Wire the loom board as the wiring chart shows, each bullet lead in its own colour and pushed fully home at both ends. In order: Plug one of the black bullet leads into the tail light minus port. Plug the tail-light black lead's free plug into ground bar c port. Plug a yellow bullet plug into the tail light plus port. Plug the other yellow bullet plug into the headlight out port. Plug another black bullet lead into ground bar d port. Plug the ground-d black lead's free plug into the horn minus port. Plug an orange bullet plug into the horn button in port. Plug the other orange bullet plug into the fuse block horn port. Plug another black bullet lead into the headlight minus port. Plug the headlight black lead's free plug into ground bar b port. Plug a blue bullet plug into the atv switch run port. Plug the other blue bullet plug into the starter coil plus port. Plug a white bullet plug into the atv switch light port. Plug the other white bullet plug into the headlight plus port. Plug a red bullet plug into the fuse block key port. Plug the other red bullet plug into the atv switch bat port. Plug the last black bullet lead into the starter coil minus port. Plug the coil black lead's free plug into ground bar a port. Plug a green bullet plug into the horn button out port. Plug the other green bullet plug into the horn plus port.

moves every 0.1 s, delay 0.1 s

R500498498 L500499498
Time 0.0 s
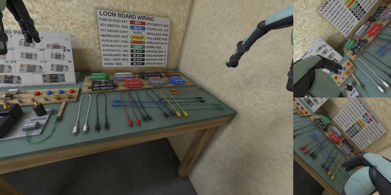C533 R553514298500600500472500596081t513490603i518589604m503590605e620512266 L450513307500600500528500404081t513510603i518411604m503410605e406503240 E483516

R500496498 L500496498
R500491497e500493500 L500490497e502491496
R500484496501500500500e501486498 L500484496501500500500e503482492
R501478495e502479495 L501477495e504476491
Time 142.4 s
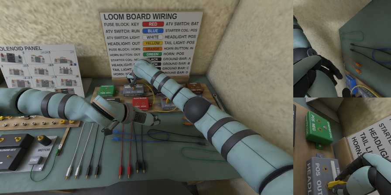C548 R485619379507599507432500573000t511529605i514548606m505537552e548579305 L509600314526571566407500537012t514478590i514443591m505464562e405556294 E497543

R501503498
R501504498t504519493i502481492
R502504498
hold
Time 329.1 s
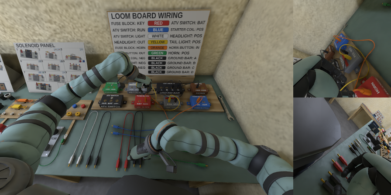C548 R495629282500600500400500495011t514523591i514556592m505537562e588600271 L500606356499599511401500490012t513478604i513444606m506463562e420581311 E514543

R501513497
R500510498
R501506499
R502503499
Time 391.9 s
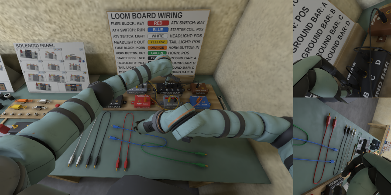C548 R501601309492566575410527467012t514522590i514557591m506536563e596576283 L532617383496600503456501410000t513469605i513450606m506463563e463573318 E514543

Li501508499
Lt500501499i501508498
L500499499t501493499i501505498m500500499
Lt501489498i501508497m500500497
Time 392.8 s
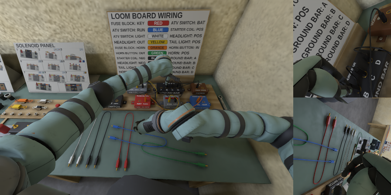C548 R501601309492566575410527467012t514522590i514557591m506536563e596576283 L532617383496600503456501410000t513468605i513454606m506463559e463573318 E514543

L499500499t501489496i502511496m500500497
L499503499t501488496
L499508499
L500512498m500500498
L500513499
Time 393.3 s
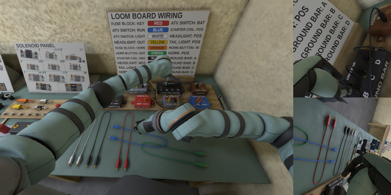C548 R501601309492566575410527467012t514522590i514557591m506536563e596576283 L533618384496600503456501410000t512468605i514454606m506463555e463574318 E514543

L499515500
L498515500m500499498
L498514500
L498507500
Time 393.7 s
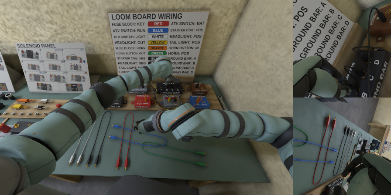C547 R501601310492565575410527467012t514522590i514557591m506536563e596576284 L533619385496600504456502410000t511467604i514453606m506463554e464574319 E514543

L498501499
L498500499
hold
hold
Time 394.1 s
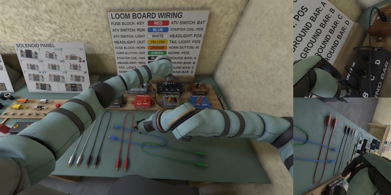C548 R501601310492566575410527467012t514522590i514557591m506536563e596576283 L533618384496600503456501410000t511467605i514454606m506462553e463574318 E514543

hold
hold
L500499499
L500497500t502493498i501507497m500500502
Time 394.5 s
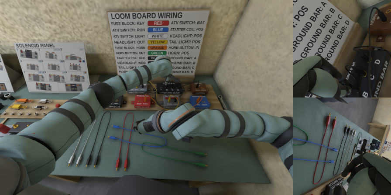C548 R501601309492566575410527467012t514522590i514557591m506536563e596576283 L532618383496600503456501410000t511467605i514453606m506462553e463574318 E514543

Lt502501499i500499499m500501505
L499498499t502507500i499493500m500502507
L499503497t502507500i499493500m500501507
L499507497t501507500i499493500
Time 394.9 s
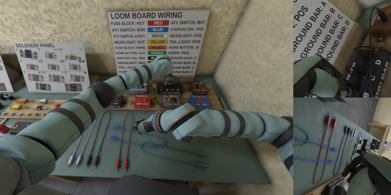C548 R501601309492566575410527467012t514522590i514557591m506536563e596576283 L533618383496600503456501410000t512470604i514452605m506463557e463574318 E514543

L499505498t500503500i499495499
Li500498500m499500502
Li500501500
Li500501500
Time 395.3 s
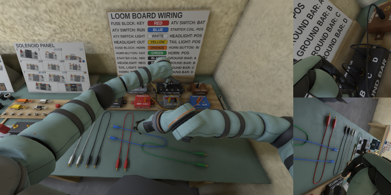C548 R501601309492566575410527467012t514522590i514557591m506536563e596576283 L532620383496600503456501410009t513475604i513445605m505463562e463575318 E514543

L500498499500501500500t500497500i500502500
L500498499500506500500t500495500i500505500
L499498499500510500500t500495500
L499498499500507500500t500495500i501505500
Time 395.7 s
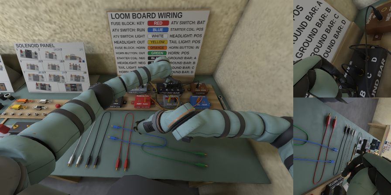C548 R501601309492566575410527467012t514522590i514557591m506536563e596576283 L532620383496600503451500413004t513473605i513448606m505464562e463575318 E514543

Lt500495500i501506500
Lt500497499i501504499
Lt500491497i501510497m500500498
Lt501485495i502515494m501500497
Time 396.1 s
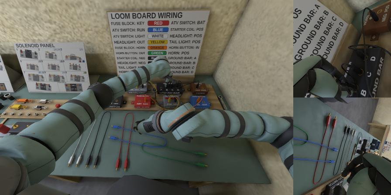C548 R501601309492566575410527467012t514522590i514557591m506536563e596576283 L532620383496600503447500415002t513471605i513450606m505464563e462575318 E514543

Li502515495
Lm500500497
Lm500500497
hold
Lm500500497
Lt501482494i503518493
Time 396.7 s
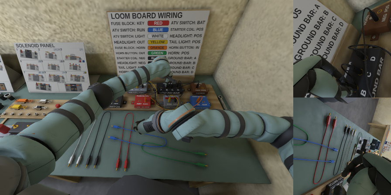C548 R501601309492566575410527467012t514522590i514557591m506536563e596576283 L532620383496600503447500415000t513470605i513451606m505463557e462575318 E514543

Lt503472487i505527486m500500497
L499498498t504466481i507533479
L499496498t505465481i508534479m500500498
L499494499i507534479m500499498
L499492499e501494502
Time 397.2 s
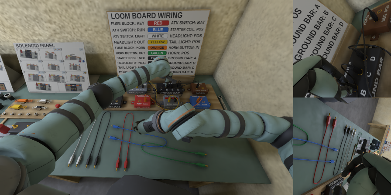C548 R501601309492566575410527467012t514522590i514557591m506536563e596576283 L532620383496600503447500415000t513469605i514452606m505463554e462575318 E514543

L499491498t505465480e501493502
L500490498
L499491498
L499494498
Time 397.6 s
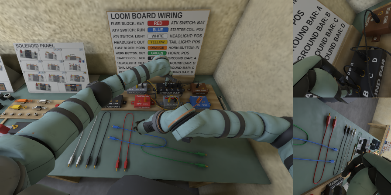C548 R501601309492566575410527467012t514522590i514557591m506536563e596576282 L532618383496600503447501415000t513469605i514452606m505462553e461573318 E514543

L500496499
L500497499
hold
hold
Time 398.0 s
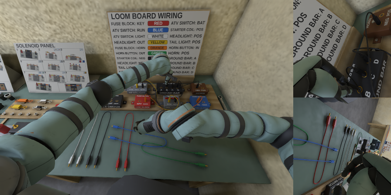C548 R501601309492566575410527467012t514522590i514557591m506536563e596576283 L532616383496600503447500415000t513469605i513452606m505462553e461572319 E514543

hold
L498498500t504470485i506529484
L496499502t503474488i505525487
L495499503t502477490i504523489
L495500503t502479492i504521491
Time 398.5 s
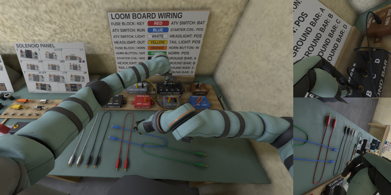C548 R501601309492566575410527467012t514522590i514557591m506536563e596576283 L532616384496600503447500415000t513469605i513452606m505462553e461572319 E514543

Lt502481493i503519492
Lt502482493i503518493
Li502517493
Lt502483494
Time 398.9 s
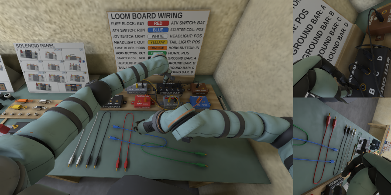C548 R501601309492566575410527467012t514522590i514557591m506536563e596576283 L531617385496600503447500415000t512470605i515452606m505462553e461572319 E514543

Li503516494
L500498499i504518493
L503498502t503481493
L507498505i503519492
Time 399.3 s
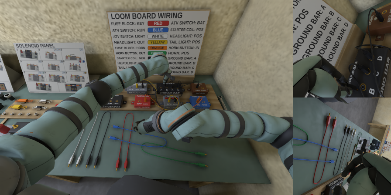C548 R501601309492566575410527467012t514522590i514557591m506536563e596576283 L531617385496600503447500415000t511470605i513452606m505462553e461572319 E514543

L509498504
L509499500i502519492
L507499496
L504498491
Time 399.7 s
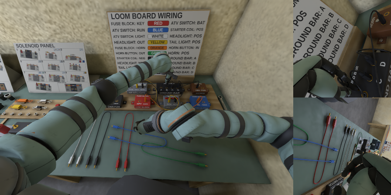C548 R501601309492566575410527467012t514522590i514557591m506536563e596576283 L534617387496600503447500415000t509469605i519453606m505462553e467571318 E514543

L501498488
L498499488
L497499488
L497498490
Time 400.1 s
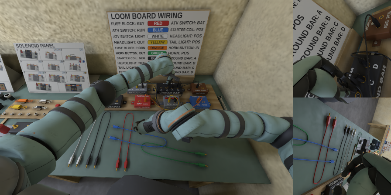C548 R501601309492566575410527467012t514522590i514557591m506536563e596576283 L535617383496600503447501415000t508469604i517453606m505462553e464572318 E514543

L496499494
L494499498
L495498502
L496498505
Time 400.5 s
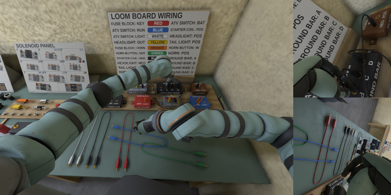C548 R501601309492566575410527467012t514522590i514557591m506536563e596576283 L534617381496600503447501415000t508469604i517453606m505462553e461574318 E514543

L498498504
L500498502
hold
hold
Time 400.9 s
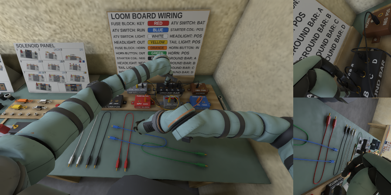C548 R501601309492566575410527467012t514522590i514557591m506536563e596576283 L533617383496600503447500415000t508469604i517453606m505462553e462573318 E514543

hold
L500498500
hold
L500499500
L500500499
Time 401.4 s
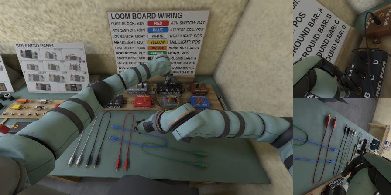C548 R501601309492566575410527467012t514522590i514557591m506536563e596576283 L533617384496600503447500415000t508469604i517453606m505462553e462573318 E514543

L500501498
L500502498
L500503499
L499502499
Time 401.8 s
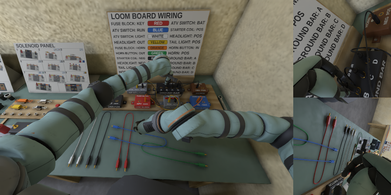C548 R501601309492566575410527467012t514522590i514557591m506536563e596576283 L533618384496600503447500415000t507469604i517453606m505462553e463573318 E514543

L499501498
hold
hold
L499500498
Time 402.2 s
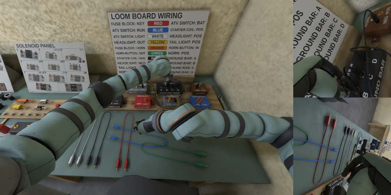C548 R501601309492566575410527467012t514522590i514557591m506536563e596576283 L533619384496600503447501415000t507469604i517453606m505462553e463574318 E514543

L499501497t507481493i499518492
L499502497
L499503498
hold
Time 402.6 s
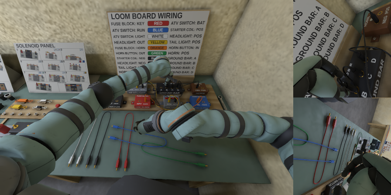C548 R501601309492566575410527467012t514522590i514557591m506536563e596576283 L533619383496600503447501415000t507468604i517453606m505462553e462574318 E514543

hold
L499499499
L499497499t508487496i499514494m500500502
Lt507498499i497503498m500500505
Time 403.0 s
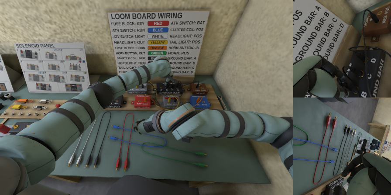C548 R501601309492566575410527467012t514522590i514557591m506536563e596576283 L533619384496600503447501415000t506468604i517454606m505462553e463574318 E514543

Lt506506500i496495499m500501509
L499498497t507506500i497493499m500501507
L499498497t505505500i497493500
L499498498i498495500m500500502
